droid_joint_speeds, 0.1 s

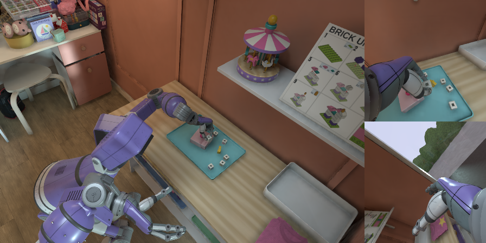R joints 68 120 33 129 -100 69 -22, 444 -263 1229, 90 44 -6, 43 -90 -10, 96, tips 15 -12 123, 21 106 124, 4 106 125, -13 107 122. L joints 126 67 -57 123 61 -101 103, 556 278 914, 31 -27 -91, -66 -75 0, 9, tips 15 -29 124, 15 -62 125, 7 -44 64, -10 -42 56. Torso joints 188. Base. Camera 467 -566 1922, -4 68 -74, 99 11 5

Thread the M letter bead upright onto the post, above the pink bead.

[0.00, 0.00, 0.00, 0.00, 0.00, 0.00, 0.00, 0.00, 0.000, 0.000, 0.000, 0.000, 0.000, 0.000, 0.000, 0.000, 0.000, 0.000, 0.000, 0.000, 0.24, 0.13, 0.19, -0.25, 0.10, -0.37, -0.13, 1.00, 0.000, 0.000, 0.000, 0.000, 0.000, 0.000, 0.000, 0.000, 0.000, 0.000, 0.000, 0.000, 0.000, 0.000, 0.000, 0.00]
